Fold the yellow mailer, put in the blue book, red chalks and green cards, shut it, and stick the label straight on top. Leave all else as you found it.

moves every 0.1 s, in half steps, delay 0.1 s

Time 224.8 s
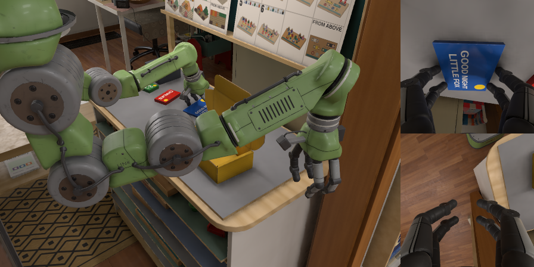C534 R557634396500600500472500596036t519474647i518526646m482525646r482474646e485596381 L499673552523593530420501560104t518561646i518442646m482448647r482552647e424619486

Lt500507500i500481498r500514499
Lt501503500i500488498
Li500502501
Lt501499500i500509502r500501500
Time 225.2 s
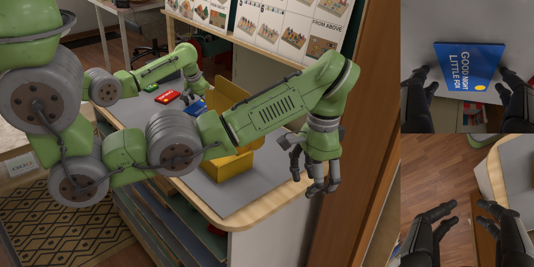C534 R557634396500600500472500596036t519474647i518526646m482525646r482474646e485596381 L500674552522593530420500560126t518569646i518420644m482433647r482567647e424619486

Li500511502
hold
Li500504501
L496496499t500498501i500504501
L494476498
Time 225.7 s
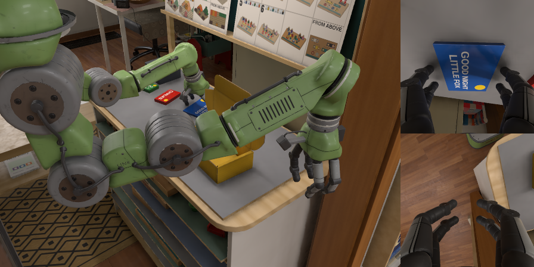C534 R557634396500600500472500596036t519474647i518526646m482525646r482474646e485596381 L499673552522593530420500560124t518569646i518430646m482433647r482568647e424619486

L492452498t500498501
L493434496t500499500i500501500
L492434493t500501500i500499500
L493434494t500501500
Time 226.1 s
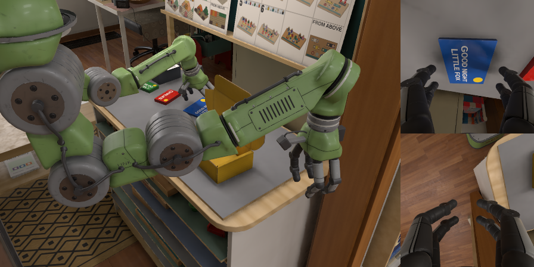C534 R557634396500600500472500596036t519474647i518526646m482525646r482474646e485596381 L498664551523593530420500560118t518567647i518433647m482433647r482568647e424618485

L493440496
L494462498
hold
hold
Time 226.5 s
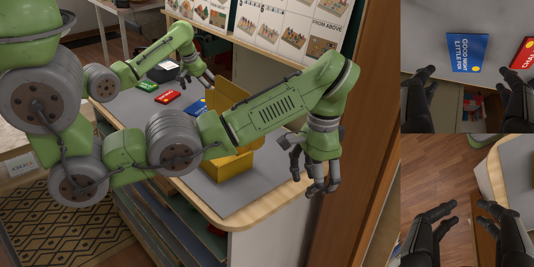C534 R557634396500600500472500596036t519474647i518526646m482525646r482474646e485596381 L497654550523593530420500560120t518568647i518432647m482433647r482568647e424615486

L498498499
hold
L493498502500498500500 B500501498
L488500505 B500502495
